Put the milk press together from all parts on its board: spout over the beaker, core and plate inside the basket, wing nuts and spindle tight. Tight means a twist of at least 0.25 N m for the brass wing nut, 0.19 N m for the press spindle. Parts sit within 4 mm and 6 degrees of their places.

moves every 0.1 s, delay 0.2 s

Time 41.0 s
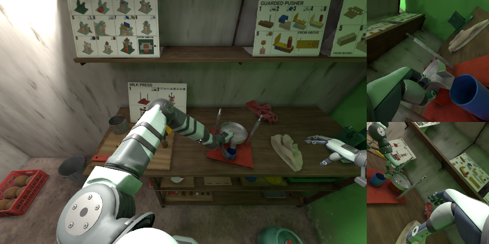C544 R637614330486591538468459585081t513490603i518589604m503590605r489590602e608577242 L565649373531590532433544441010t513472604i518449605m504451605r489450602e482568337 E537544

hold
hold
hold
L499492499t500502500i500498500m500498500r500498500
L499485499t500506500i500495500m500495500r500494500
L499477499t500509500i500492500m500491500r500491500
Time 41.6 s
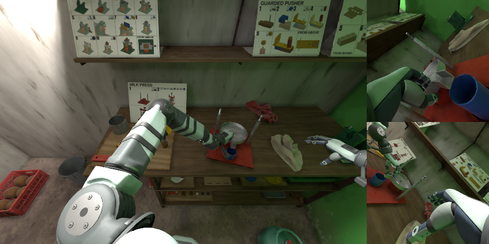C544 R637614330486591538468459585081t513490603i518589604m503590605r489590602e608577242 L565648373530590532433544441021t513477604i518444605m504444605r489444602e481567337 E537544

L497475500499499500500i500493500r500492500
L487481504498497501500
L474491508497494503500
L460500513496490504500e476497504
L451504516495488504500
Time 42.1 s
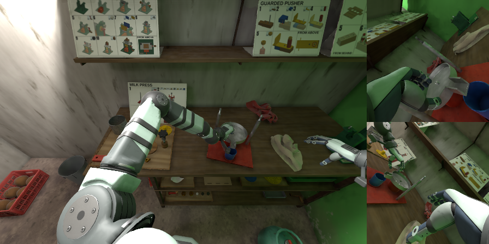C544 R637614330486591538468459585081t513490603i518589604m503590605r489590602e608577242 L560639374527591531434542437038t513486604i518435605m504435605r489434602e475559337 E537544

L447507519494487504500
L447508521494488504500
L448508522494488504500
L447508522494487503500
L447508522494487503500
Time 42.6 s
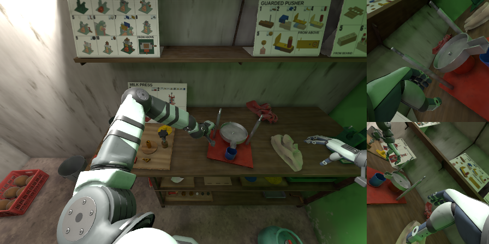C544 R637614330486591538468459585081t513490603i518589604m503590605r489590602e609577242 L531643385514596526450529419038t513486604i518435605m504435605r489434602e460558338 E537544

L448508523494488503500e476506499
L448507523494488502500
L447508523493488502500
L448507523493488502500
L449507523494488501500
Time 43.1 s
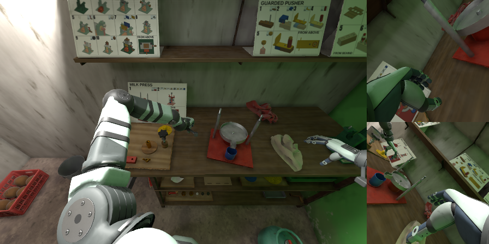C544 R637614330486591538468459585081t513490603i518589604m503590605r489590602e609577242 L506647396506598517466518408038t513486604i518435605m504435605r489434602e447560337 E537544

L448507523494487501500
L449507522494487501500
L451507521494488501500
L456506518494490500500e497511501
L470504513496493500500e499511501
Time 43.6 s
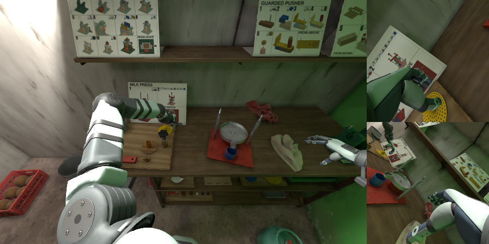C544 R637614330486591538468459586081t513490603i518589604m503590605r489590602e609577242 L477652409502600505490505401038t513486604i518435605m504435605r489434602e440563336 E537544

L482502507498496500500e502506501
L492500502e504503502
L497498500500499500500
hold
hold
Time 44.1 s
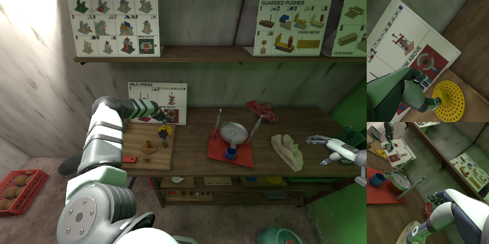C544 R637614330486591538468459586081t513490603i518589604m503590605r489590602e609577242 L470653412502600501495501400038t513486604i518435605m504435605r489434602e439565336 E537544

hold
hold
hold
L501499498
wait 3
L499502497
L498507496500500501500
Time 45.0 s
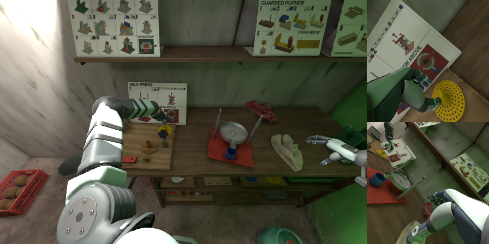C544 R637614330486591538468459586081t513490603i518589604m503590605r489590602e609577242 L470654412502600501495501400038t513486604i518435605m504435605r489434602e439565336 E537544

L497514496500499501500
L498517497
L499515498
L500509498
L500504498
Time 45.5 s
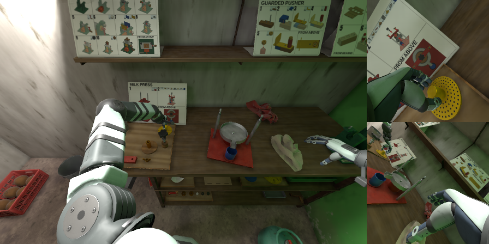C544 R637614330486591538468459586081t513490603i518589604m503590605r489590602e609577242 L469661411501600501496501400038t513486604i518435605m504435605r489434602e441569336 E537544

L500501498
L500500498
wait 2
L500499499t500498501i500502500m500502500r500502500
Lt500495501i500505500m500505500r500505500
Lt500495500i500505500m500505500r500505500
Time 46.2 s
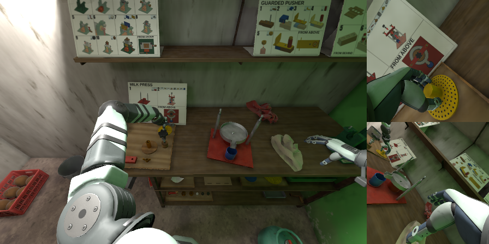C544 R637614330486591538468459586081t513490603i518589604m503590605r489590602e609577242 L469662411501600501496501400038t513486604i518436605m504435605r489435602e442570337 E537544

Lt500495500i500505500m500505500r500505500
Lt500495500i500505500m500505500r500505500
Li500505500m500505500r500505500
Lt500495500i500505500m500505500r500505500
Lt499500500i500505500m500500499r500505500
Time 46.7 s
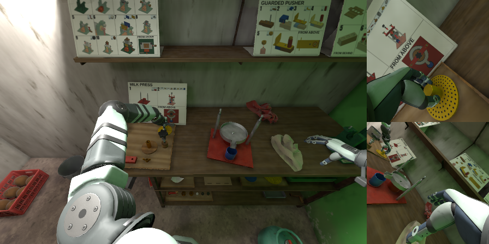C544 R637614330486591538468459586081t513490603i518589604m503590605r489590602e609577242 L469662411501600501496501400024t513479605i518443605m504442606r489442602e442570337 E537544

L500499498500500501500t500498499i500501499m500502499r500506500
Lt500493498i500503499m500503499
Lt501488497i500504499m500504499
Lt500491498i500504499m500503499
hold
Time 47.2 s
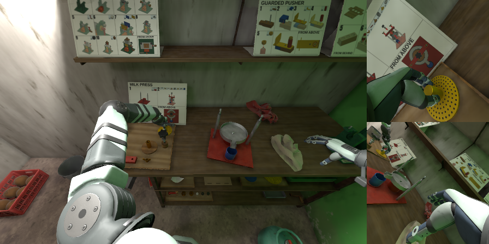C544 R637614330486591538468459586081t513490603i518589604m503590605r489590602e609577242 L469662411500600501496501400022t513479605i518445605m504443605r489450602e442570337 E537544

Lm500504499
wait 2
L500492498
L500486498
L500477499500501500500
L503472497500503500500
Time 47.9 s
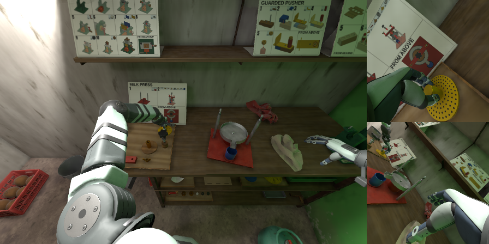C544 R637614330486591538468459586081t513490603i518589604m503590605r489590602e609577242 L469661411500600501496501400021t513478605i518446605m503443606r489450602e441568336 E537544

L514471491500504500500t501491498
L527475485500506500500t501490498i499505499
L539478480500508500500t501489498
L546481477500509500500e512490502
L549484475500508500500i500506498m500505498
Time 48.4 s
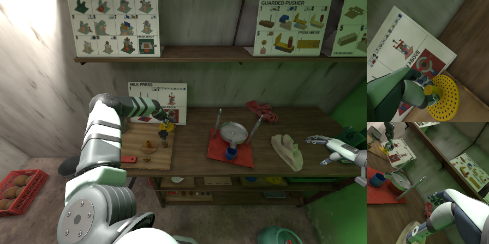C544 R637614330486591538468459586081t513490603i518589604m503590605r489590602e609577242 L479647406501600501487501401021t513478605i517445605m503443606r489450602e440560335 E537544

L549486474500508500500
L549487474500509500500
L550487474499509500500
L549487474499509500500
L549487474500509499500
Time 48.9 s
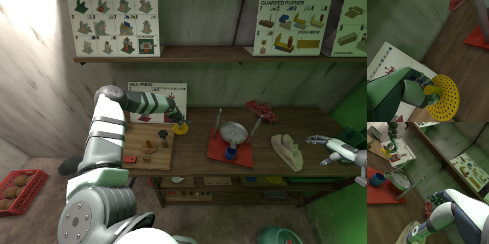C544 R637614330486591538468459586081t513490603i518589604m503590605r489590602e609577242 L505640394500600501472501404021t513478605i518446605m503443605r489450602e449554336 E537544

L548488474500509499500
L550487475500509500500e533496500
L550488476500509500500
L550488477500509500500
L551487480500509500500
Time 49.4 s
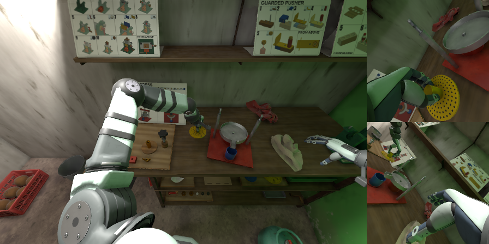C544 R637614330486591538468459586081t513490603i518589604m503590605r489590602e609577242 L531634382501600501457501410021t513478605i518446605m503443605r489450602e465550336 E537544

L553486484500510500500t499489497
L553486491500510499500
L552487499500510499500
L548487512500510500500
L544489521500509500500
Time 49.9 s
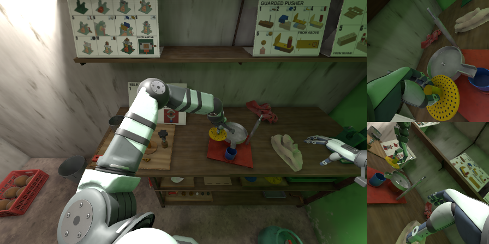C544 R637614330486591538468459585081t513490603i518589604m503590605r489590602e608577242 L558628376501600500442501419021t513478605i518446605m503443605r489450602e485549332 E537544

L535494523500507499500
L526500521500506499500
L519505517501505499500
L511514509
L503521503501502499500
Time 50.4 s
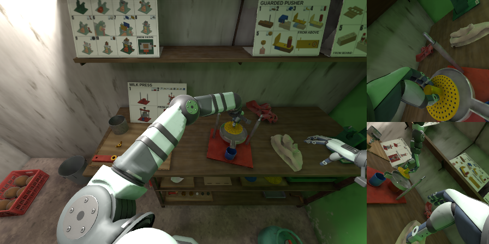C544 R637614330486591538468459585081t513490603i518589604m503590605r489590602e608577242 L576627387501600499431500427021t513478605i518446605m503443605r489450602e506564324 E537544

L498519500
L497513498
L496508498
L496505498
L496502498
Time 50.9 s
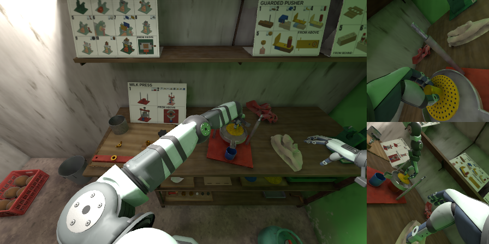C544 R637614330486591538468459585081t513490603i518589604m503590605r489590602e608577242 L578635388501600500430501429021t513478605i518446605m503443605r489450602e510574321 E537544

hold
hold
hold
hold
L494502497501500500500
L493505496
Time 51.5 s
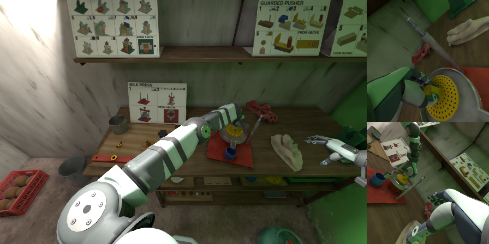C544 R637614330486591538468459585081t513490603i518589604m503590605r489590602e608577242 L578637389501600500430501428021t513478605i518446605m503443605r489450602e510575321 E537544

L493508496
L495509497
L496509498
L497506497
L497503497
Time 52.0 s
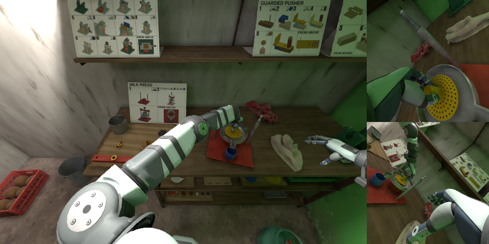C544 R637614330486591538468459585081t513490603i518589604m503590605r489590602e608577242 L577641388501600501430501428021t513478605i518446605m503443605r489450602e509575322 E537544

L497501497
L496501497
hold
L496500498
L496500498500500501500
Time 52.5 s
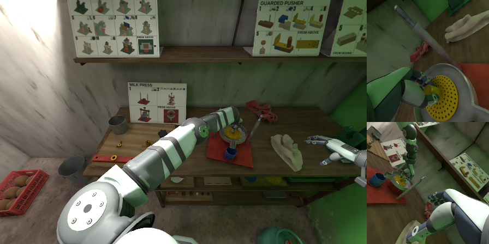C544 R637614330486591538468459585081t513490603i518589604m503590605r489590602e608577242 L577642388501600501430502429020t513477605i518446605m503443605r489450602e509576322 E537544

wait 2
Lt501490498i499505499m501505499
Lt501494499i499500501m501503499r500501499
Lt500507502i500487503m501494502r501509493
Lt500519502i501480502m501483502r502518477
Lt499531499i503470498m501477501r502516462
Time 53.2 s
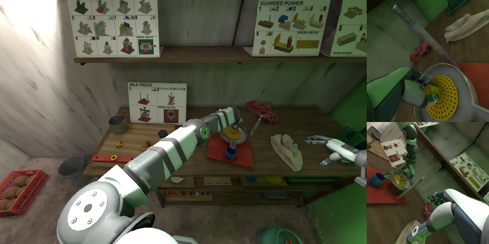C544 R637614330486591538468459585081t513490603i518589604m503590605r489590602e608577242 L577642388500600501430501429022t513478605i517444606m504442606r490451602e509577322 E537544

Lt500525497i502478497m501475499r501506464
Lt500516497i501487497m501482498r500500479
Li500495498
Lr500499496
L497498498t500495501i500501500m500501499
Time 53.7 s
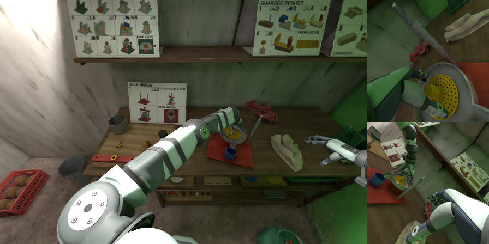C544 R637614330486591538468459585081t513490603i518589604m503590605r489590602e608577242 L577643388500600501430501429080t513509604i520413605m505412606r491467559e509577322 E537544

L497492498t500491501i501504500m500505499
L497486497i501506500m500508500
L496479497t500494500i500506499m500510500
L493477495500499500500t500496500m500506500
L484481490500497500500i500499499m500505500
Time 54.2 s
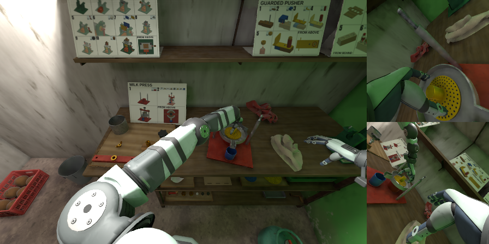C544 R637614330486591538468459585081t513490603i518589604m503590605r489590602e608577242 L577638388500600501430501429068t513501604i520422606m505418605r492466555e508573323 E537544

L476489484500496500500t500498500i500499500m500501500
L466494477500495500500i500501500m500502500
L459497473500494500500i500501500
L452498475499492500500e455480514
L447499482499491500500
